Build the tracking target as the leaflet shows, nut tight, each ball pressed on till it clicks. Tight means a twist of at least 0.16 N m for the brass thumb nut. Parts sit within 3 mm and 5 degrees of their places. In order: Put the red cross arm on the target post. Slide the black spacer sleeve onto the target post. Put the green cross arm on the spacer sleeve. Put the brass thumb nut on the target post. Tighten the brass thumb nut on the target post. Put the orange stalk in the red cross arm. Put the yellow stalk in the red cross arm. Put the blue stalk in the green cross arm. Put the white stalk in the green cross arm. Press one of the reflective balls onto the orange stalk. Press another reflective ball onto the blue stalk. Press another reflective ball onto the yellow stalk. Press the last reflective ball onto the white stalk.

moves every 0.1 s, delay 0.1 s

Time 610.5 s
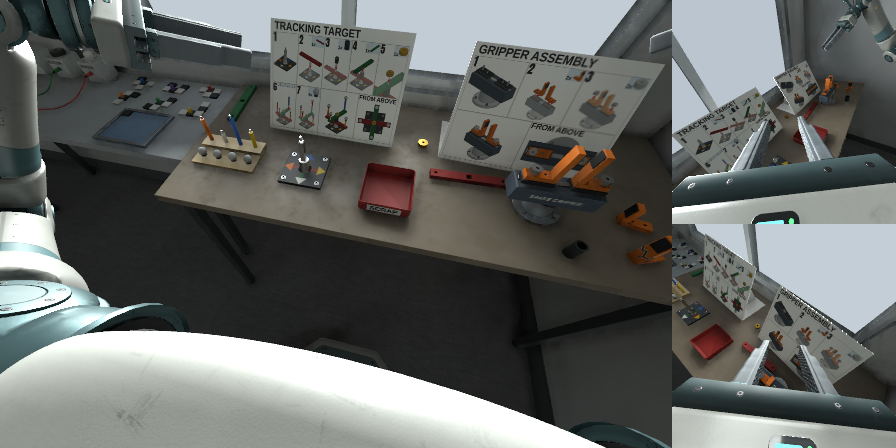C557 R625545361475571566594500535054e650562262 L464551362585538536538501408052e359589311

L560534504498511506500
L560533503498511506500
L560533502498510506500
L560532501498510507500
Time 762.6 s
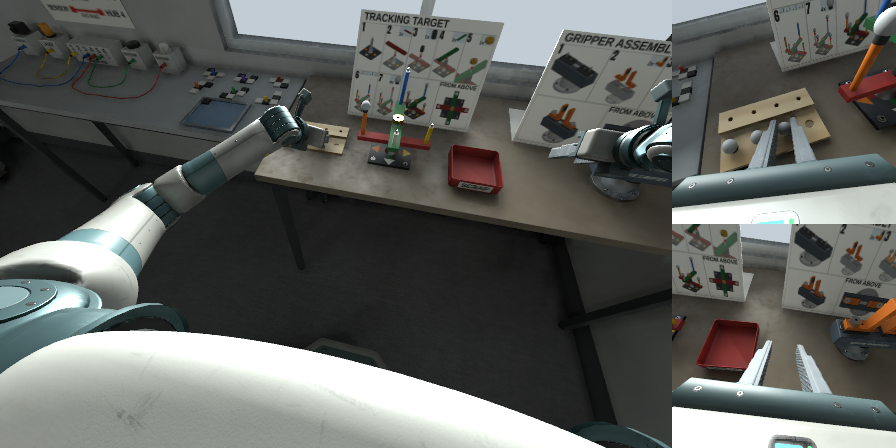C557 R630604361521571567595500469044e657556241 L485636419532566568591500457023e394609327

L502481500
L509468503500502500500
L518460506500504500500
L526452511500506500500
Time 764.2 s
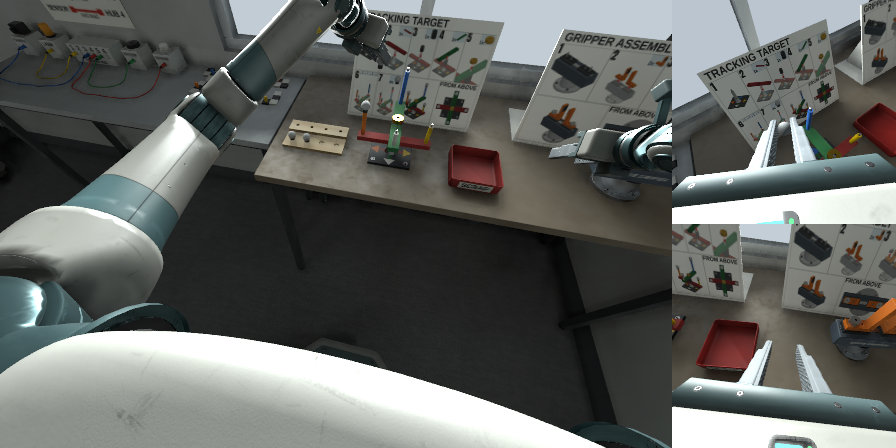C557 R630604360522571567595500469044e657556241 L530582432551566555573500432023e430577352

L548472495500509500500
L538482496500507500500
L527493497501505499500
L515504498
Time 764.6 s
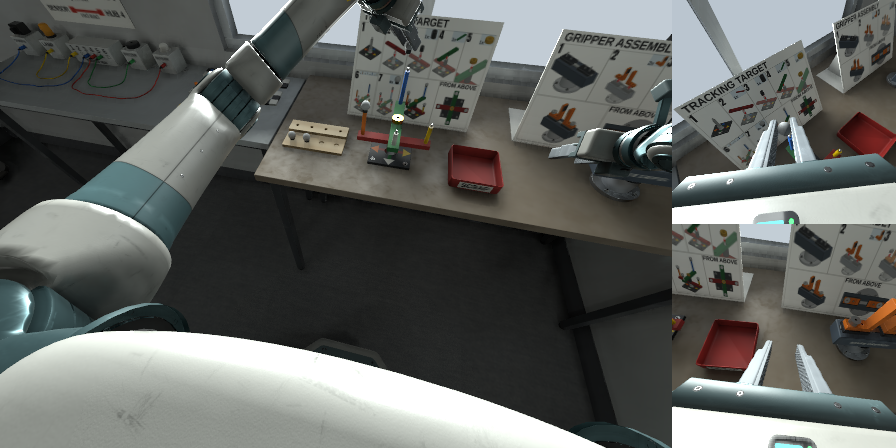C557 R630604360521571567595500469044e657556241 L546574431556566549566500425023e445567354

L506511498
L500511499
L499506499500500500500
hold
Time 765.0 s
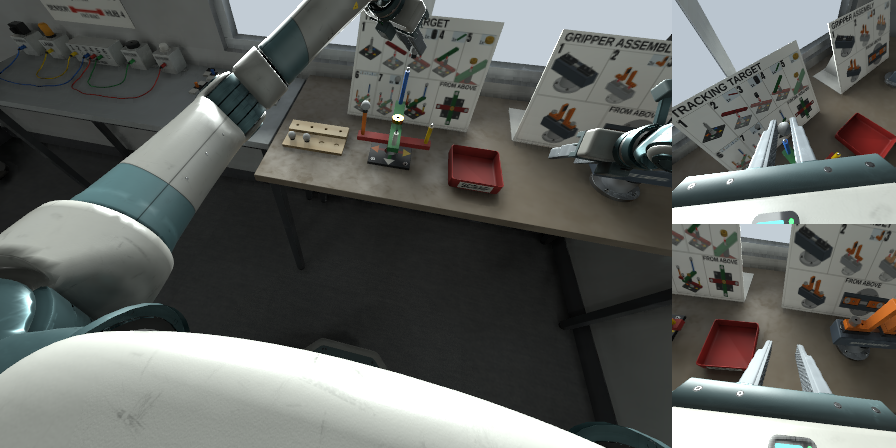C557 R630604360521571567595500469044e657556241 L548577431557565549565500424023e446569354

hold
hold
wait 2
L495503499
L493507498
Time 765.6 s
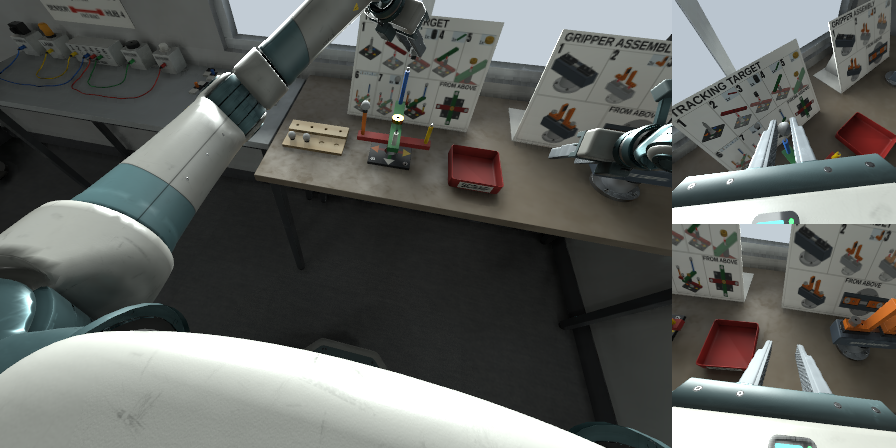C557 R630604360521571567595500469044e657556241 L548577431557566549565501424023e446569354

L493511499
L495511499
L497511499
L499510499
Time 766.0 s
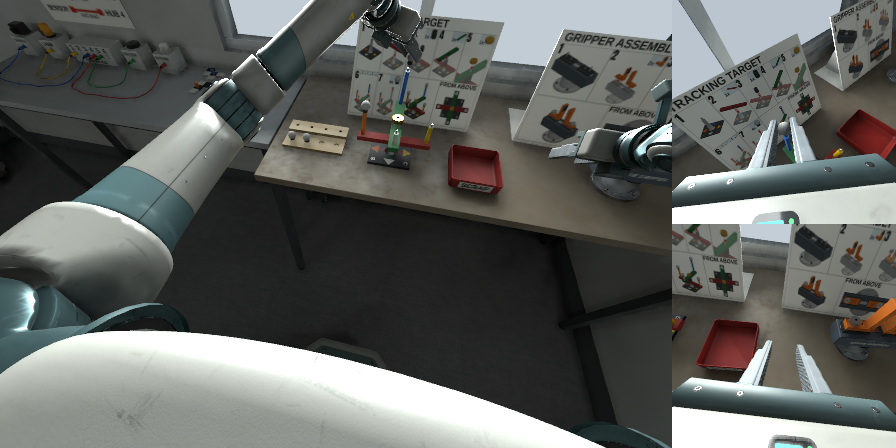C557 R630604360521571567595500469044e657556241 L547581431557566549565500424023e444572353

L499509499
L499507499
hold
hold
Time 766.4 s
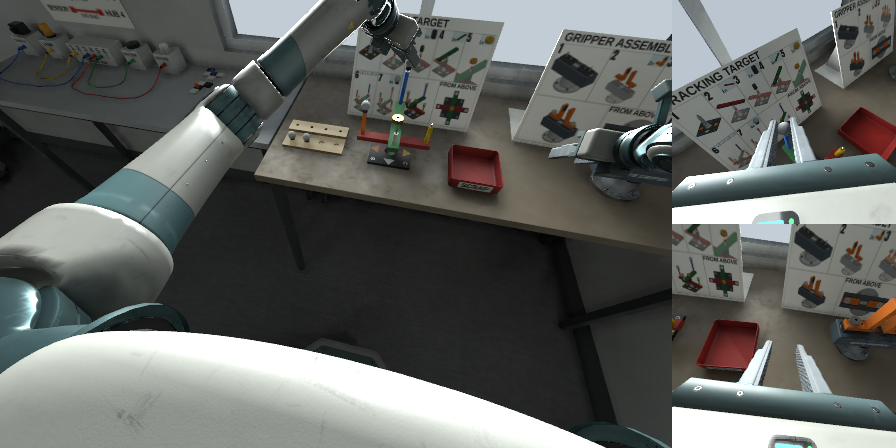C557 R630604360521571567595500469044e657556241 L547584431557566549565500424023e444574353

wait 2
L499503499
L499507499
L499511499
L499511499
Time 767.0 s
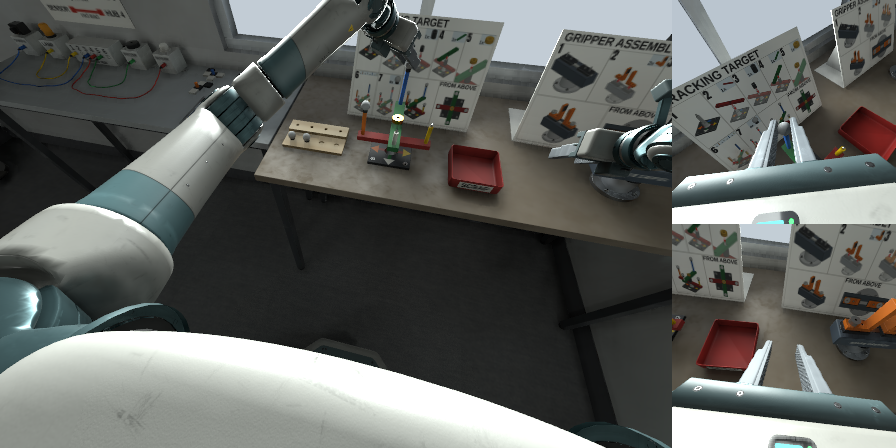C557 R630604360521571567595500469044e657556241 L547586431557565549565501424023e444575353

L499512499
L499513499
hold
L499511499
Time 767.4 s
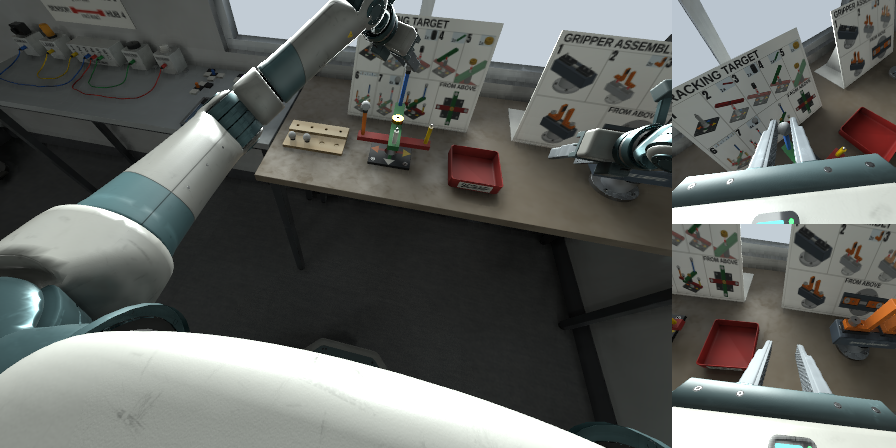C557 R630604361521571567595500469044e657556241 L547586431558564550565501424023e443576353

L499506499
L498501499
L499498500
L499496500
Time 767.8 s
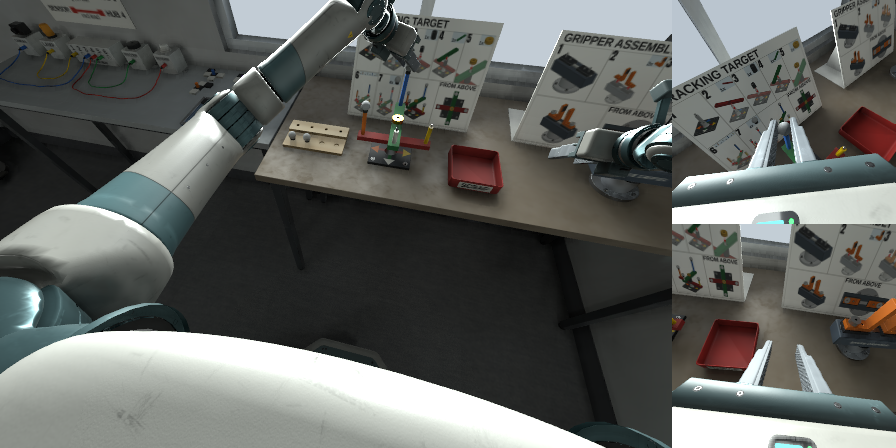C557 R630604361521571567595500469044e657556241 L547586431557565550565501424023e444575353

L499496499
hold
hold
hold
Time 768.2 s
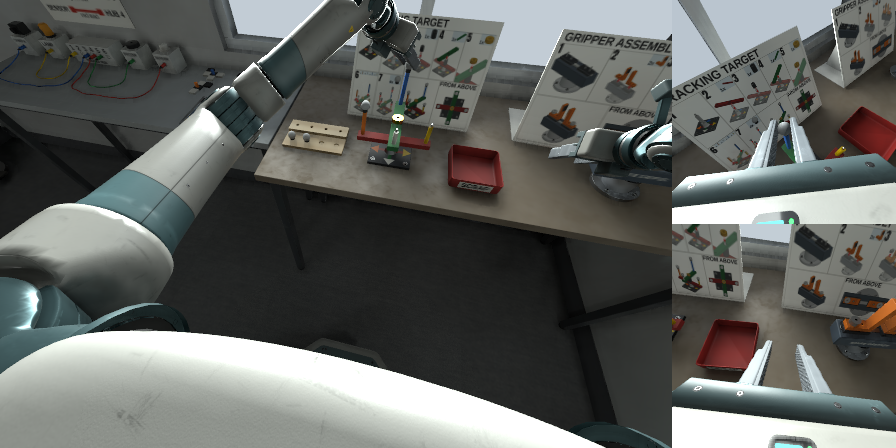C557 R630604360521571567595500469044e657556241 L547585431557566549565500424023e444574353

hold
L499498499500500500516
hold
hold
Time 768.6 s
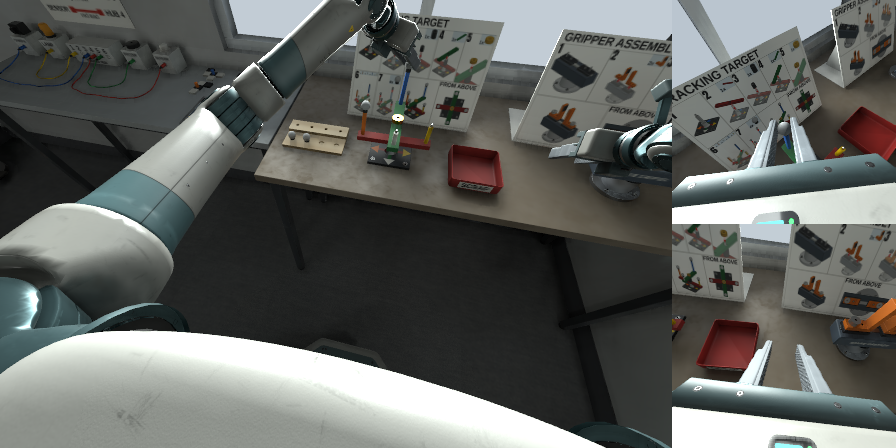C557 R630604360521571567595500469044e657556241 L547585431557566549565501424039e444574353

hold
L498499499
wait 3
L492491493
L484483487
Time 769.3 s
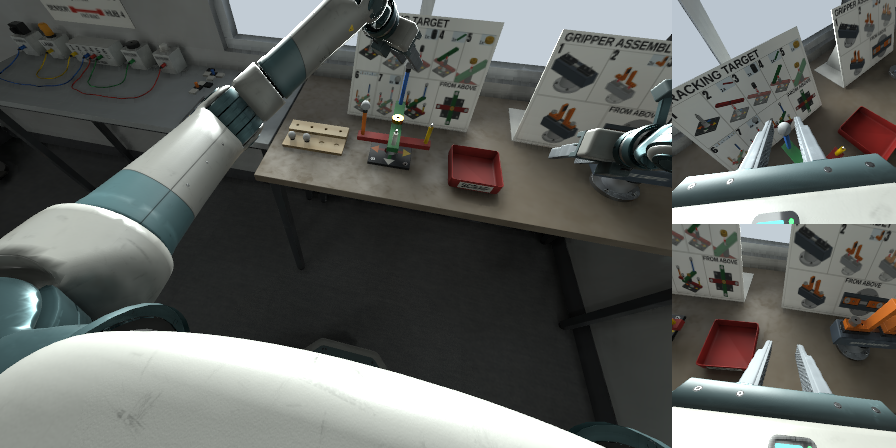C557 R630604360521571567595500469044e657556241 L547585431557566549565501424039e443574353

L477479484500499500500
L471483484500497500500
L462492488500494500500
L450503492499491500500
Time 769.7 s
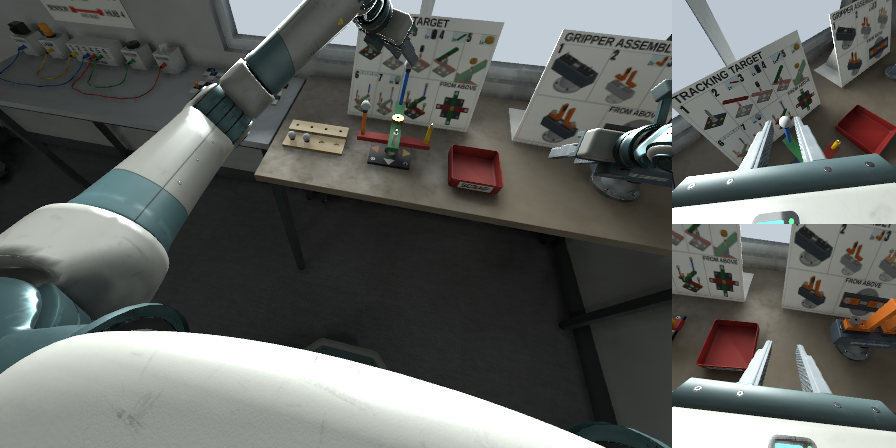C557 R630604360521571567595500469044e657556241 L541580427556566550566501425039e438574353

L440512495499490500500
L433519497499489500500e453523488
L430524498499488500500
L431529498499488500500
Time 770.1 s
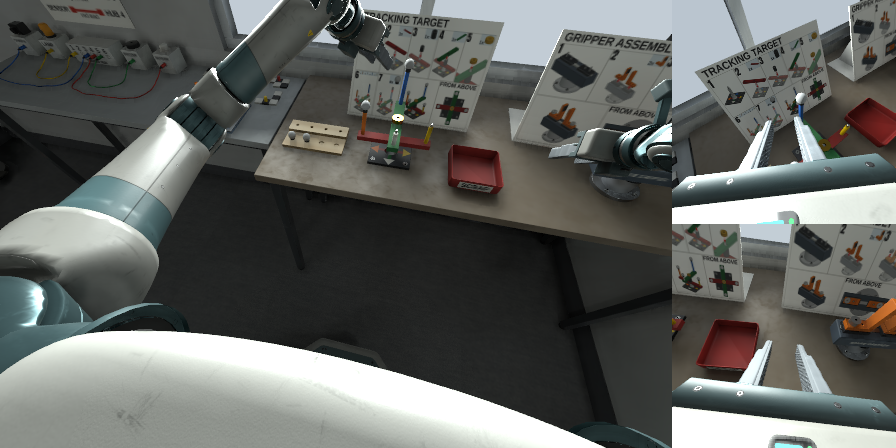C557 R630604361521571567595500469044e657556241 L523582425550566556574500433039e423579351

L434534497500489500500
L438539494500490500500
L442543490500490500500
L446546485499490500500
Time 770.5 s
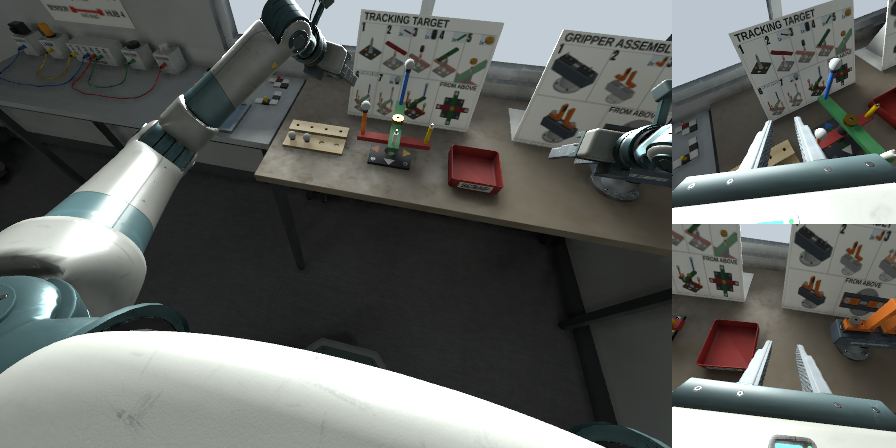C557 R630604361521571567595500469044e657556241 L498595424542566562583500444039e402590342

L448548481499491501500
L450549480499492501500
L452548481500493500500
L457546483500493500500
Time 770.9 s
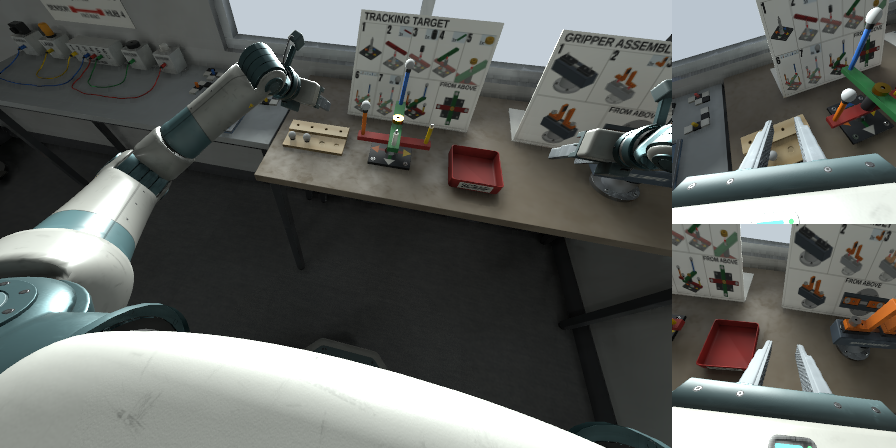C557 R630604361521571567595500469044e657556241 L481612419535567566588500453039e388598331

L466538489500495500500
L477529494500496500500
L488517498
hold
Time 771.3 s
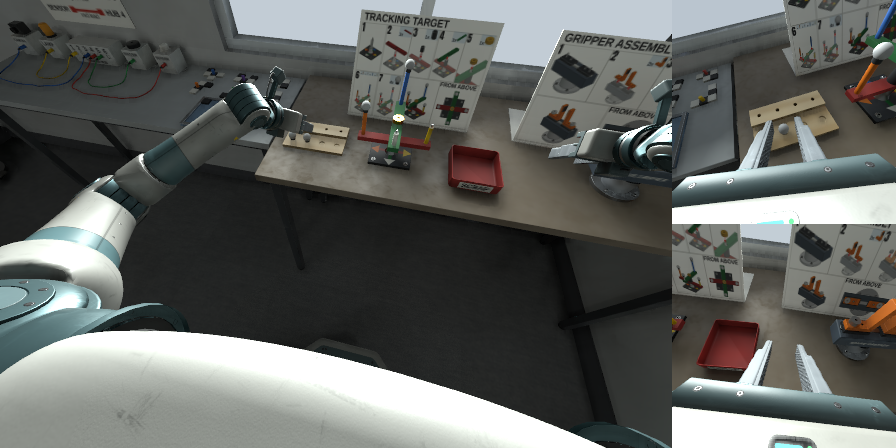C557 R630604361521571567595500469044e657556241 L470624416531566568591500458039e381603324

hold
hold
hold
L502507503
L504514507
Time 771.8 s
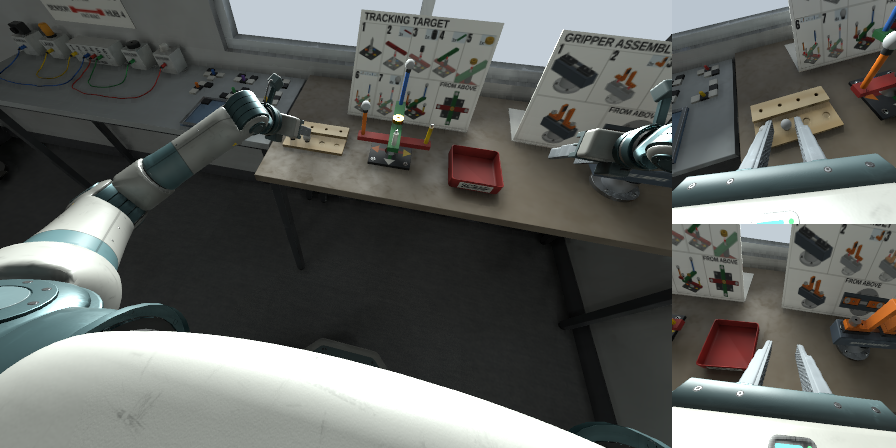C557 R630604361521571567595500469044e657556241 L469626416531566568591500459039e381603324

L505520511
L505520512
L505518510
L504515508
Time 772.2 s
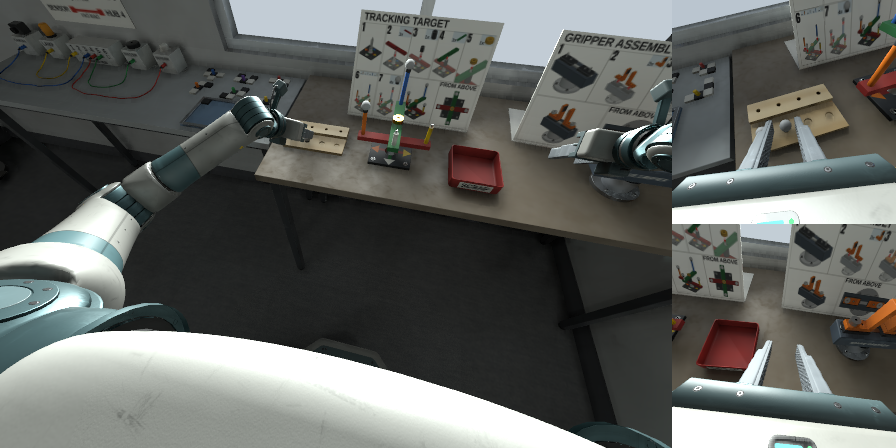C557 R630604361521571567595500469044e657556241 L471632419531567568591500459039e384606324

L502509505
hold
L500500500500500500500
hold
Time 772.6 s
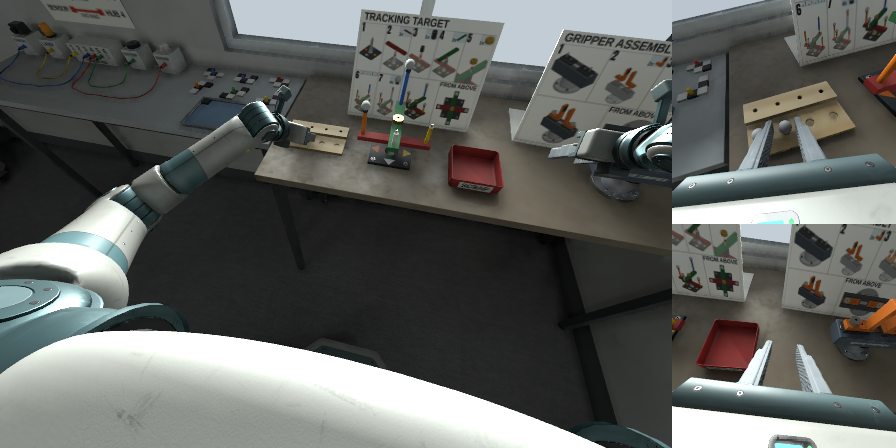C557 R630604361521571567595500469044e657556241 L472636421531567568591500459039e386607324

hold
hold
hold
hold
L500499500
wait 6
L501499500
hold
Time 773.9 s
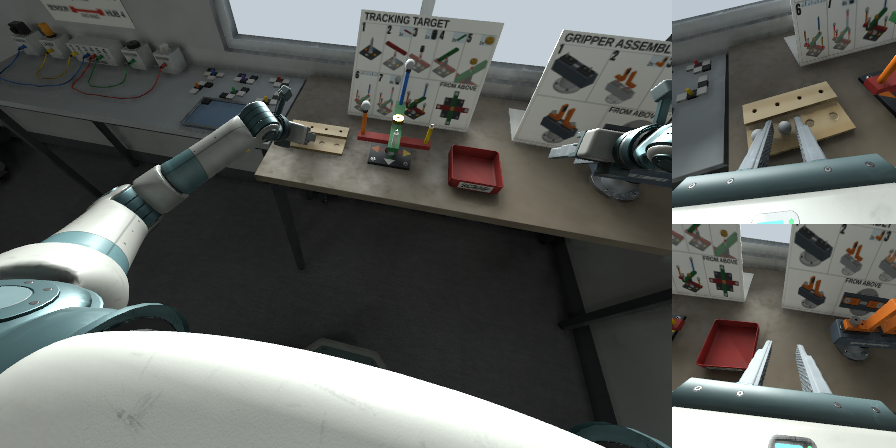C557 R630604361521571567595500469044e657556241 L472636421531567568591500459039e386607324

L501499500
L500499500
hold
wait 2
L500499499500500500461
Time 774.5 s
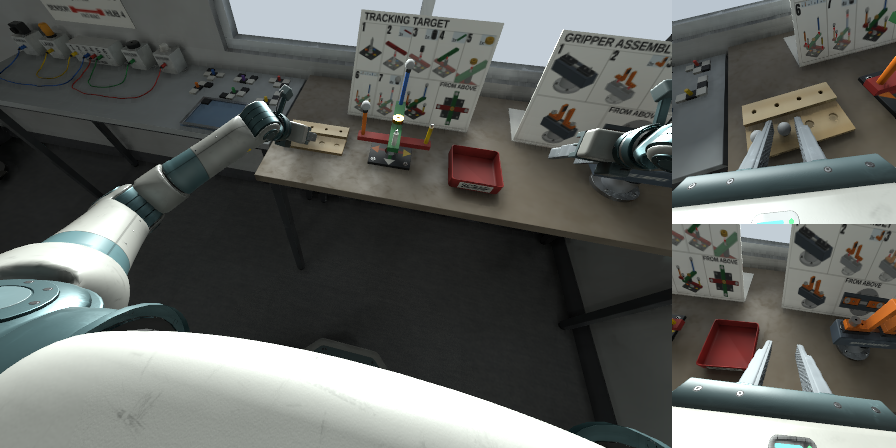C557 R630604361521571567595500469044e657556241 L473636422531567568591500459039e386607324

hold
hold
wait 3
L500490499
L503480497
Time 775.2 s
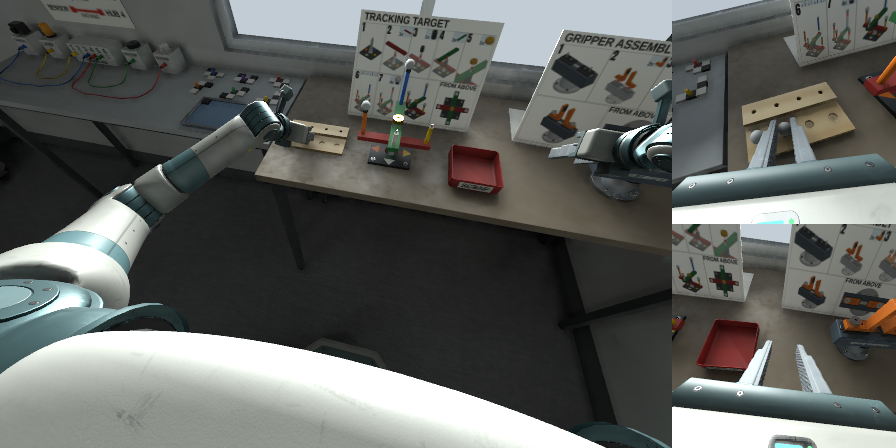C557 R630604361521571567595500469044e657556241 L473636422531567568591500459023e387607325

L512469490500502500500e504488511
L523463483500503500500e508487514
L533459475500504500500
L541458469500505500500
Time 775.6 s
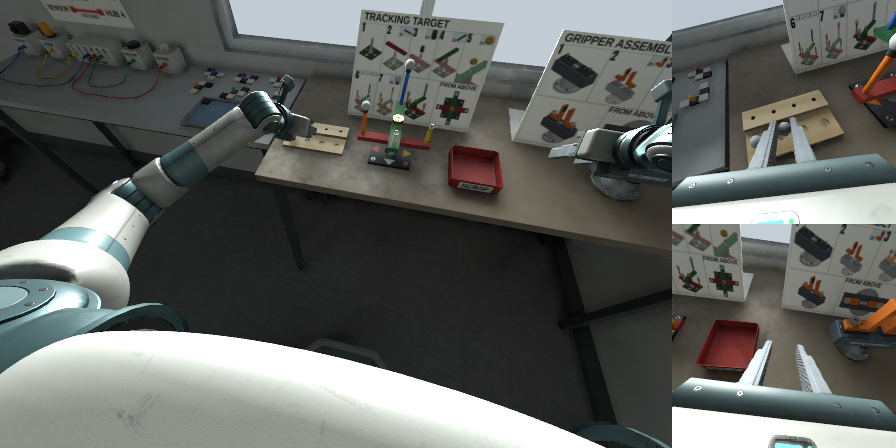C557 R630604361522571567595500469044e657556241 L478626418532567567590500457023e389603328

L545459466500506500500
L548460465500507500500
L551462466500508500500
L554463468499509500500
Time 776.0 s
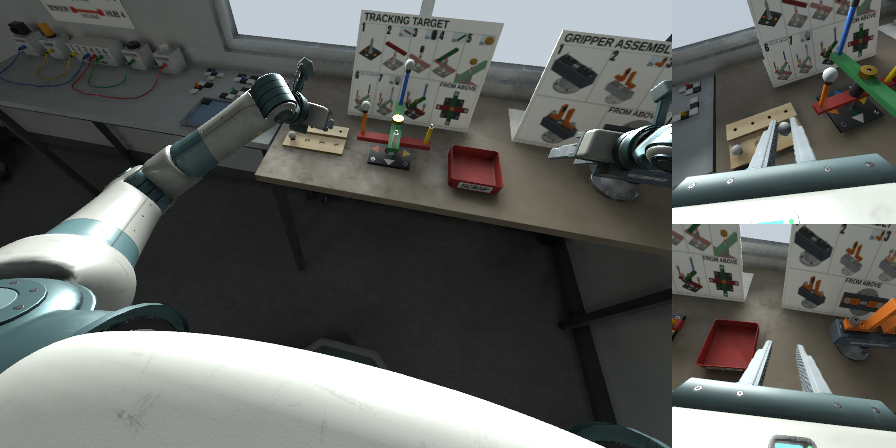C557 R630605361522571567595500469044e657556241 L493612407537566565587500451023e398601335

L557466472499509500500
L560467477500510500500
L563471484500511500500
L566474490500511500500
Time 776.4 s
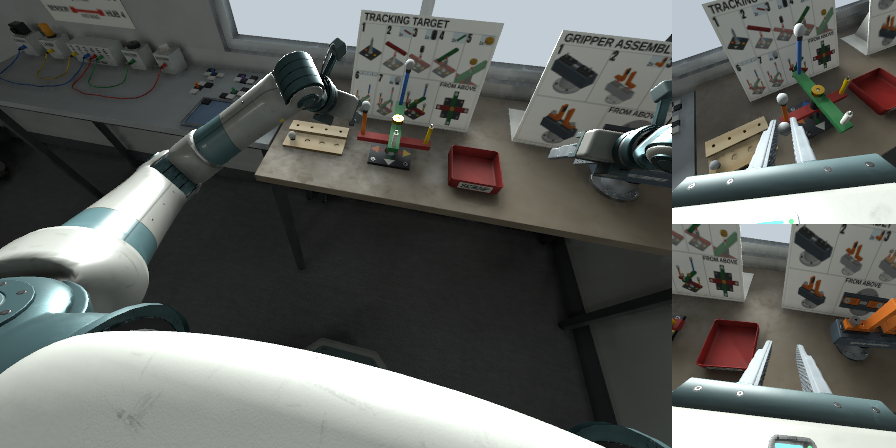C557 R630605361522571567595500469044e657556241 L513601398543567561581500442023e413597342

L567478497500512500500
L568482502500513499500
L569485506500513499500
L569489509500514499500
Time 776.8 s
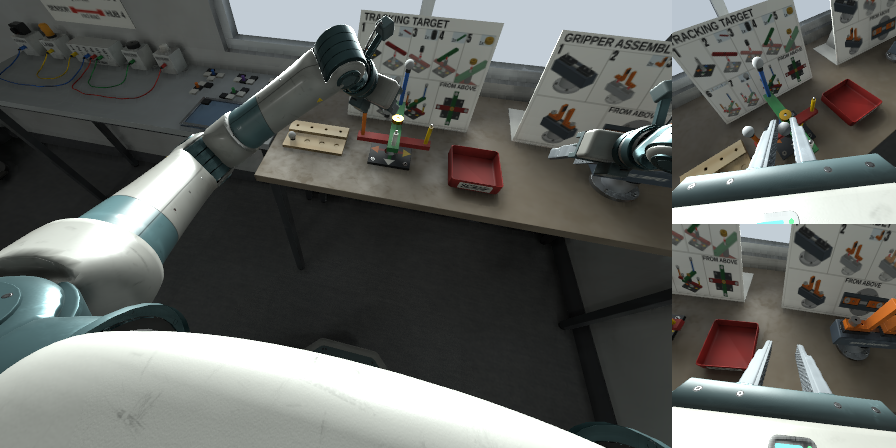C557 R630605361522571567595500469044e657556241 L535594397551568553572500431023e431591348

L567494511501514499500
L563500511501514499500
L551508509501512499500
L537513506501510499500
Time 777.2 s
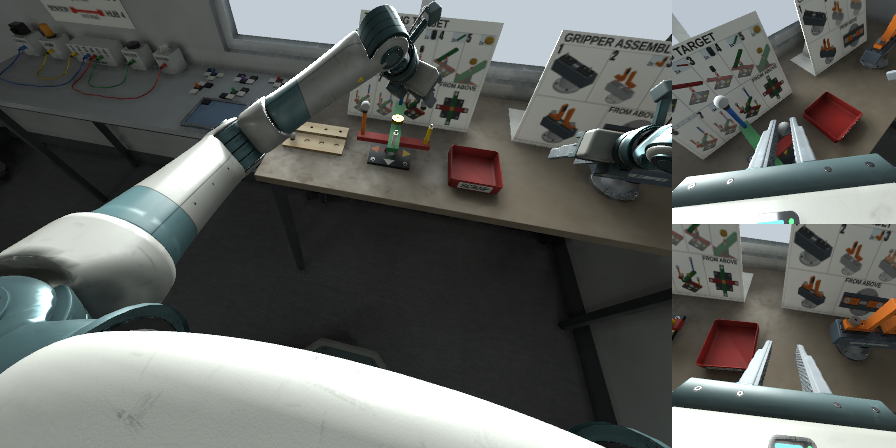C557 R630605361522571567595500469044e657556241 L558593400559568544560500420023e447586349

L520518504
L508520502500504499500
L501515500
L499508500
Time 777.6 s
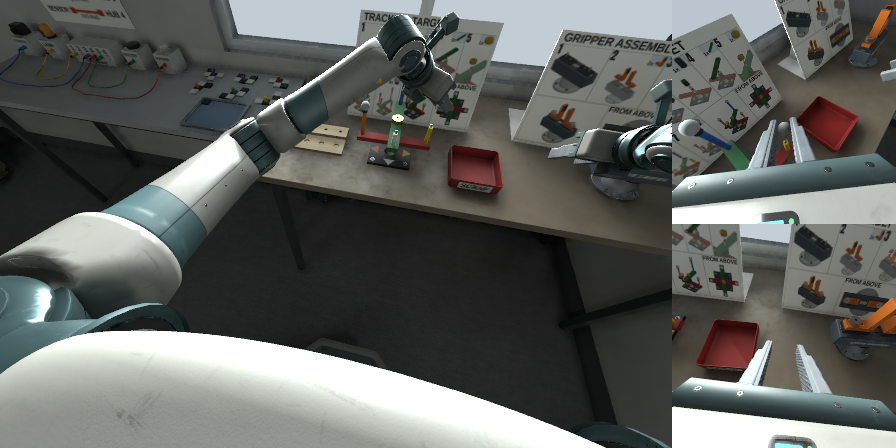C557 R630605361521571567595500469044e657556241 L566599402562567540554500416023e450588348

hold
L499500499
hold
hold
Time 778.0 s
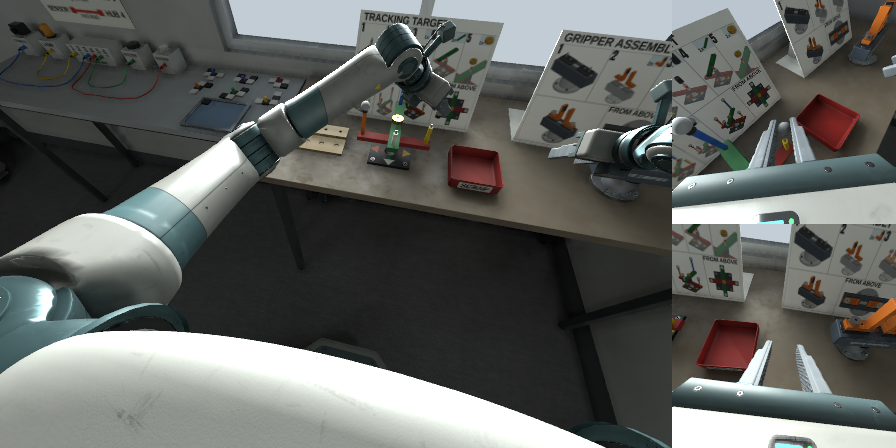C557 R630605361521571567595500469044e657556241 L566601402563567539554500416023e450589348

hold
hold
hold
L498499499
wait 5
L495503499
L492507500
L493511500
L495512500
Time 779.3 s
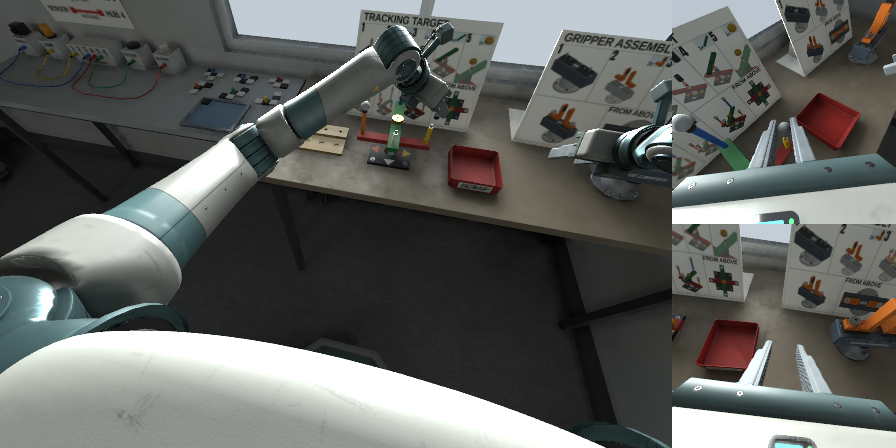C557 R630605361521571567595500469044e657556241 L565602402563567540554500416023e448590347

L498511499
L498510499
L499508499
L498507500
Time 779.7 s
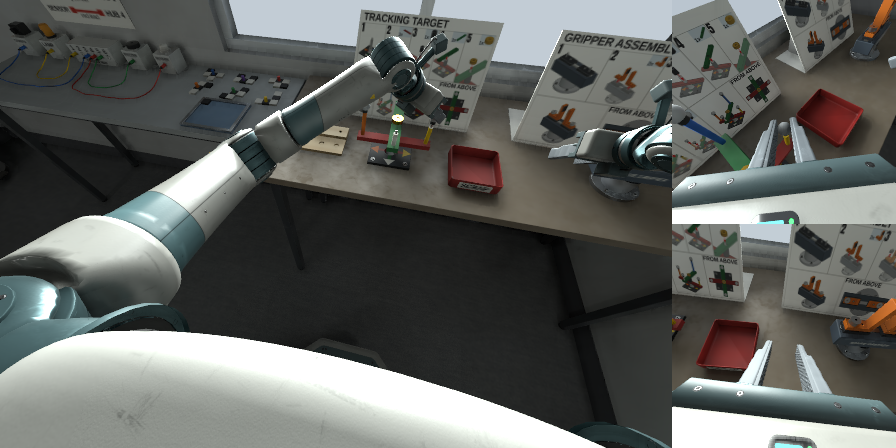C557 R630605361521571567595500469044e657556241 L564606402563567540554500416023e447592347

hold
hold
L499500499
hold
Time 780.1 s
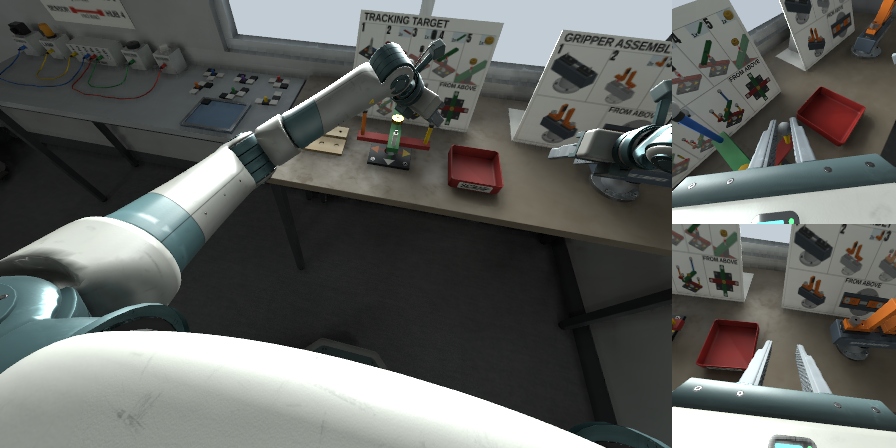C557 R630605361521571567595500469044e657556241 L564608402563567540554500416023e447593346

hold
hold
L499503499
L499507499
L499510499
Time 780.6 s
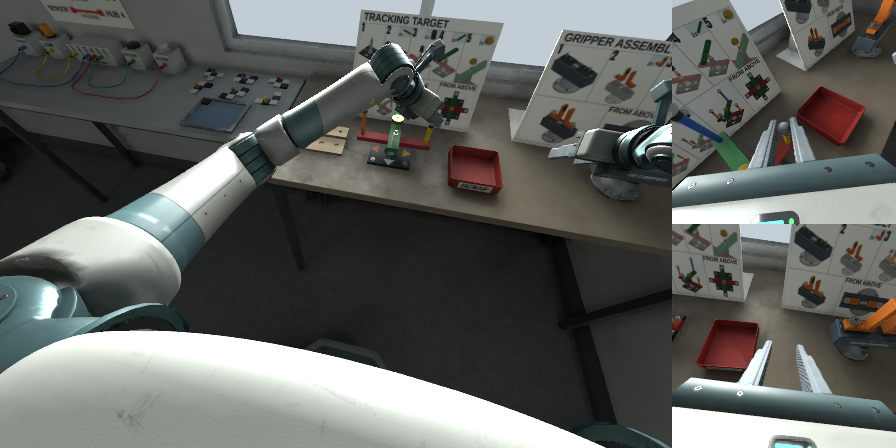C557 R630605361521571567595500469044e657556241 L564609402563567540554500416023e447594346

L498512499
L498513499
L498513499
hold
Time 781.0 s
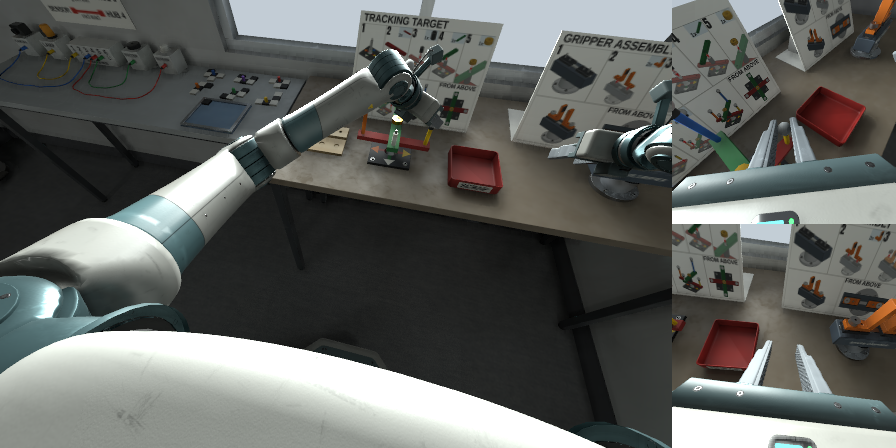C557 R630604361521571567595500469044e657556242 L564610402564565540553500415023e447595346

hold
L498507500
L498503500
L498499500
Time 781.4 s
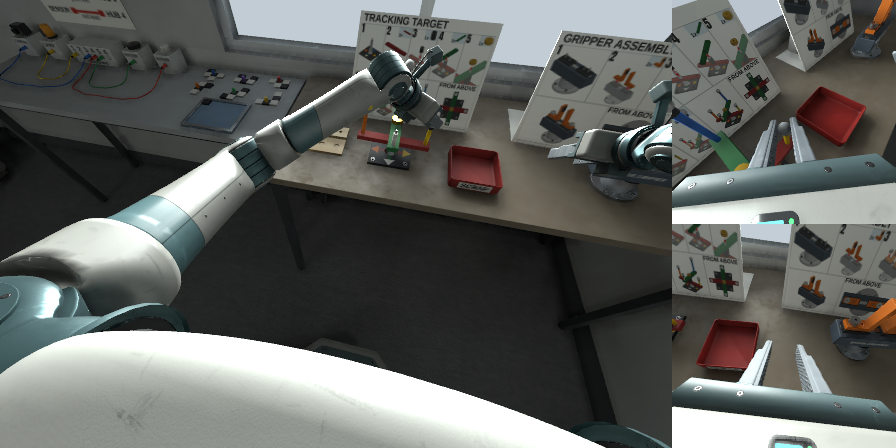C557 R630605361521571567595500469044e657556242 L564610402564566540553500415023e447595346

L498497499
L499497499
hold
hold
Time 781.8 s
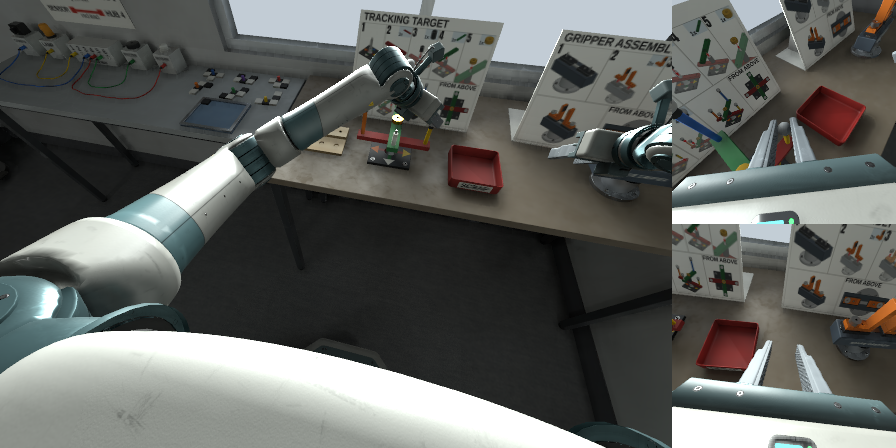C557 R630605361521571567595500469044e657556241 L564609402563567540554500416023e447594346

hold
hold
L499499499500500500516
hold
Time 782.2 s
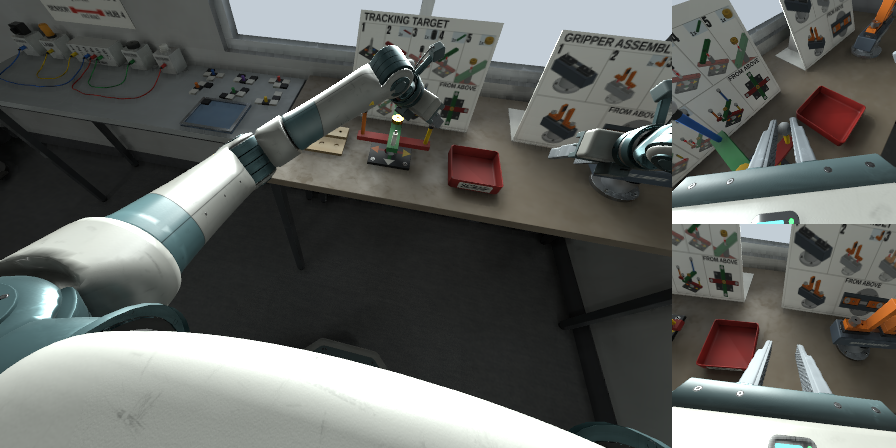C557 R630604361521571567595500469044e657556241 L564609402563567540554500416024e447593346

hold
L498498499
hold
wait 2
L491491494
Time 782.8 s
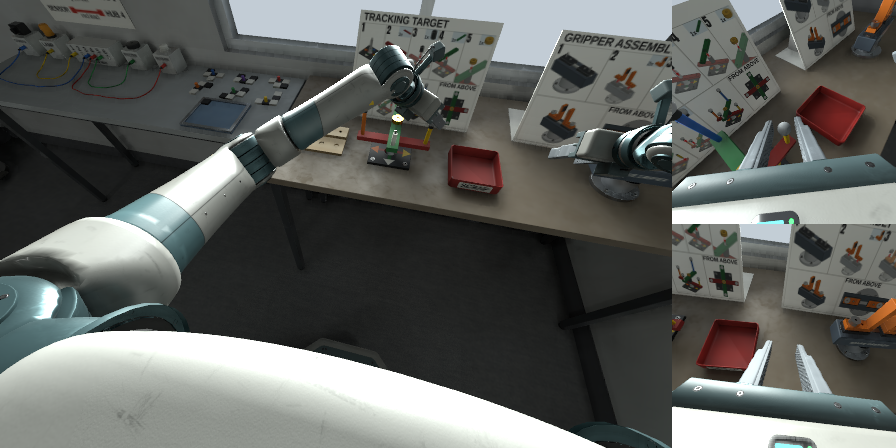C557 R630604361521571567595500469044e657556241 L564609402563567540554500416039e447593346

L483482490
L472473486500498500500
L463470484500497500500
L451471487500495501500
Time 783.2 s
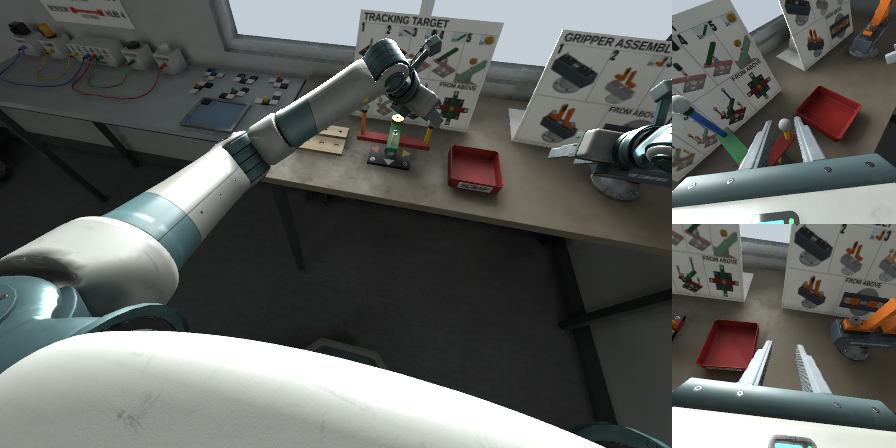C557 R630605361521571567595500469044e657556241 L559604399562567540554500416039e443592347

L442474492499494501500
L435480497499493501500
L432486500499492500500
L430494503499491501500
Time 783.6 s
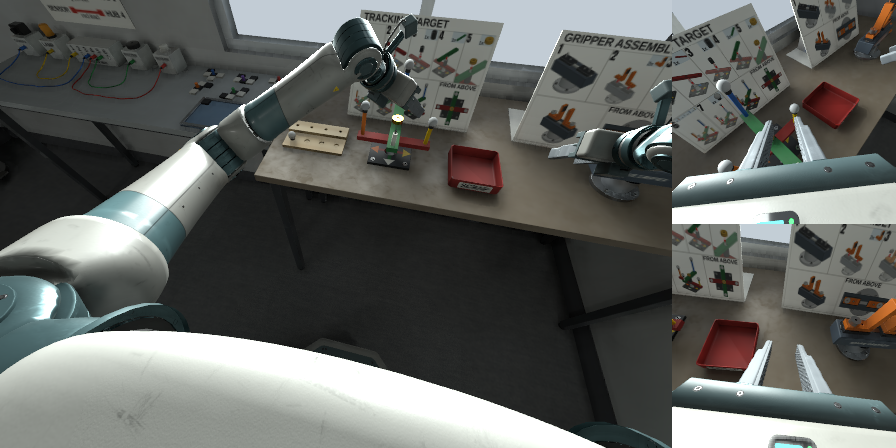C557 R630605361521571567595500469044e657556241 L539595397559568545561500420039e425590348

L429500505499491501500
L430507507499491501500
L431515508499491501500
L433522509499490501500
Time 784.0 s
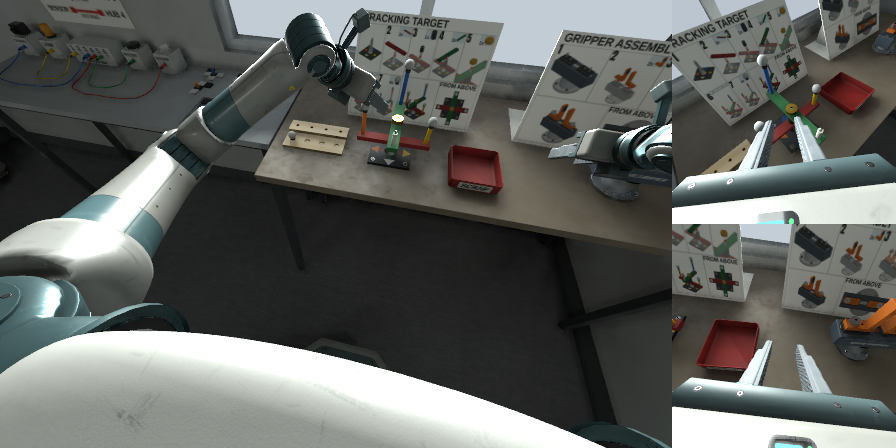C557 R630605361521571567595500469044e657556241 L516595399553568550569500427039e407592343

L436528511499489501500
L438532512500489501500
L440535513500489501500
L441537514499489501500
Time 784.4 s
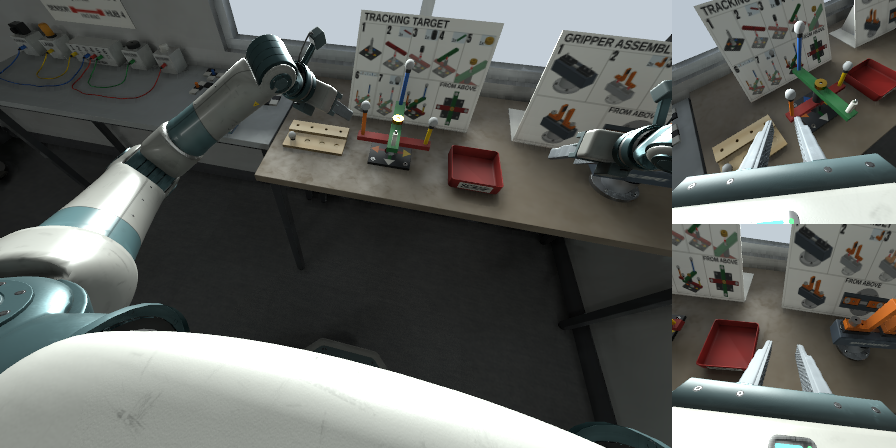C557 R630604361521571567595500469044e657556241 L495605403546569556577500436039e392596335

L441536516499488500500
L440533518499487501500
L439529520500487501500
L441523521500488501500
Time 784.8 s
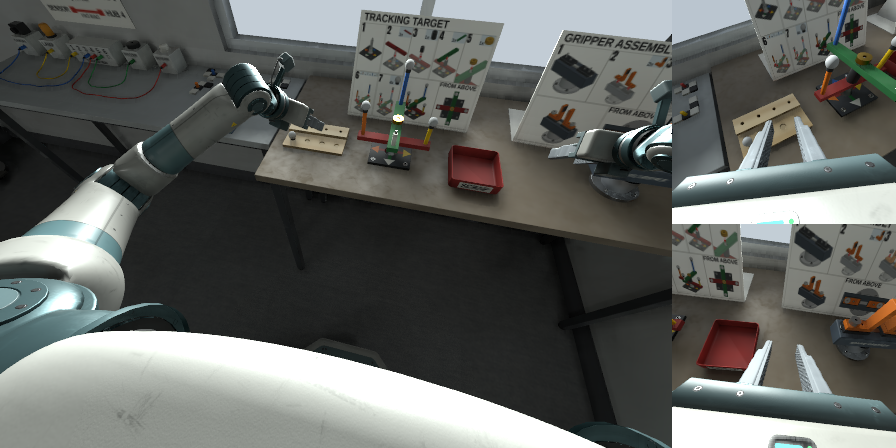C557 R630604361521571567595500469044e657556241 L476617409538570561585500447039e380599326

L447519521500489501500
L461516518499491501500
L476513515500493500500
L489509509
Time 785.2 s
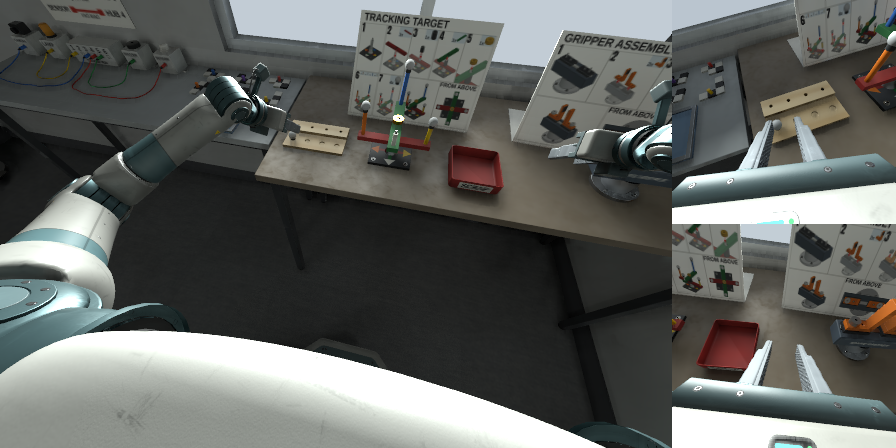C557 R630604361521571567595500469044e657556241 L460623416530571564590500457039e375599322

L496504504500498500500
hold
hold
hold
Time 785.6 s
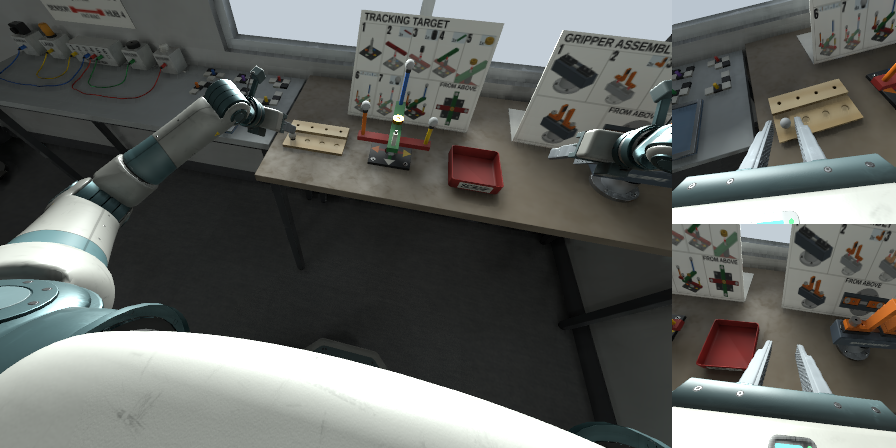C557 R630604361521571567595500469044e657556241 L458626418528571565592500460039e376600322

hold
hold
L501499500
hold
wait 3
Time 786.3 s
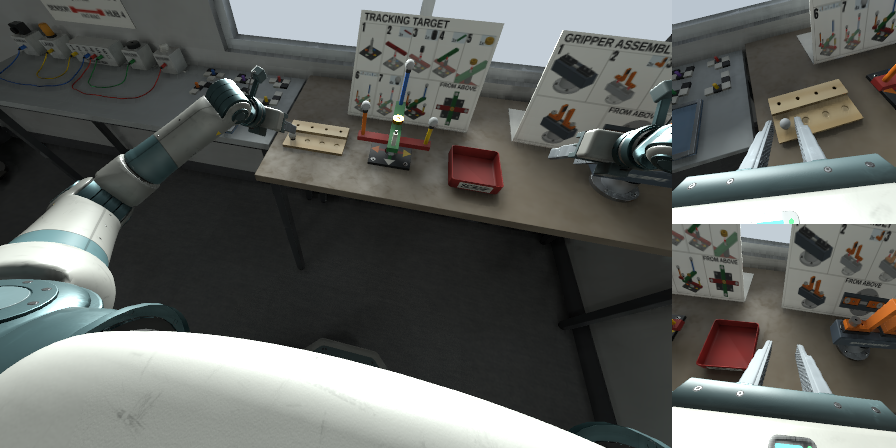C557 R630604361521571567595500469044e657556241 L458626419528571565592500460039e376600322

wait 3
L502506504
L504514509
L506520512
L506521512
L505519511
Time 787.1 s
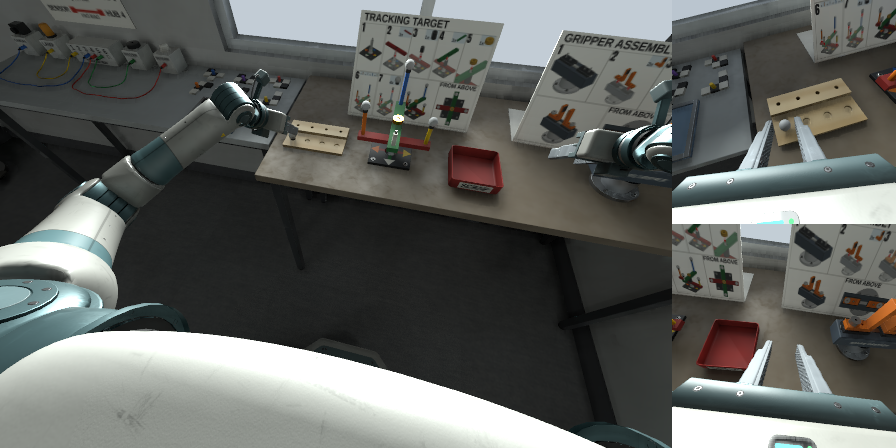C557 R630604361522571567595500469044e657556241 L459631422528571565592500460039e379602323

L503516509
L502510506
hold
L500501500
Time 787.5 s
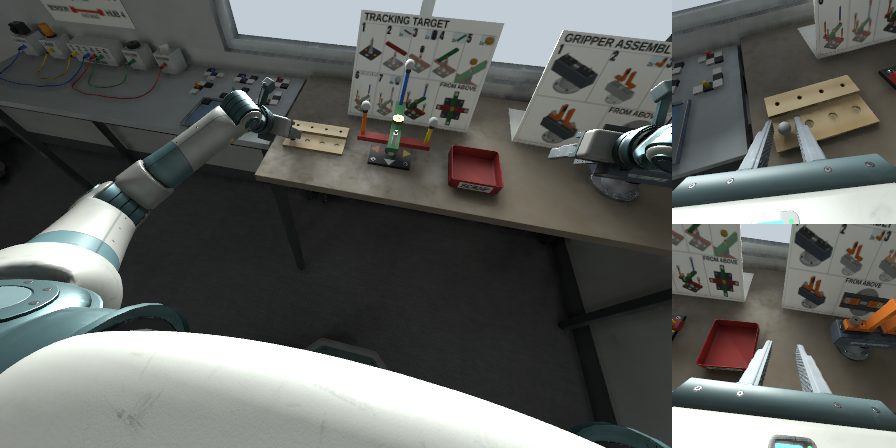C557 R630604361521571567595500469044e657556241 L461636425528571565592500460039e382604323

hold
hold
hold
L499499499500500500461
hold
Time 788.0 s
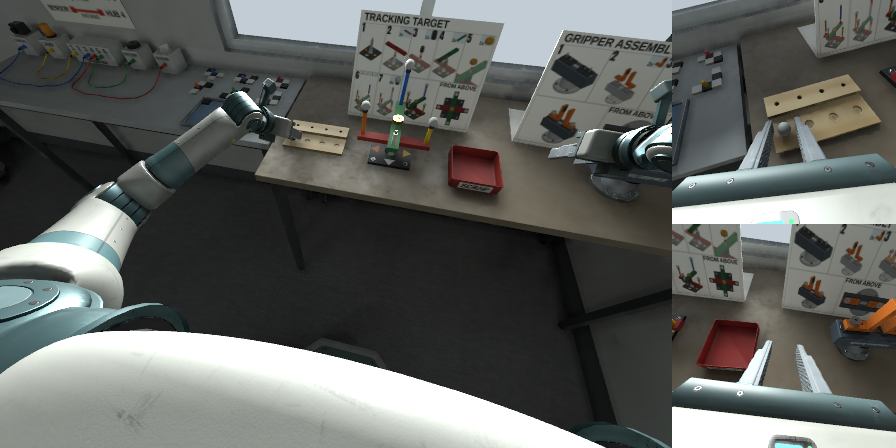C557 R630604361521571567595500469044e657556241 L461636425528571565592500460037e382604323

hold
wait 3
L501490499
L505481497500502500500
L515471493500505500500
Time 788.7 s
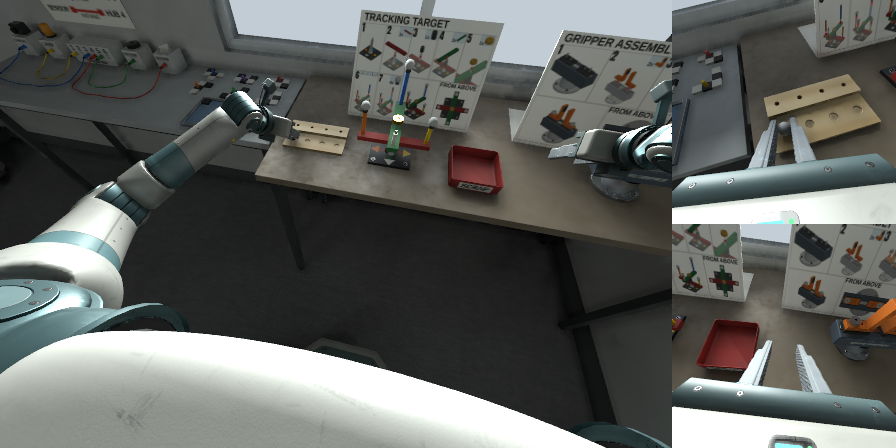C557 R630604361521571567595500469044e657556241 L461635425528571565592500460023e382603324

L528466488500508500500
L541464482500511500500e513488518
L551464478500512500500e518489520
L556466474500513500500
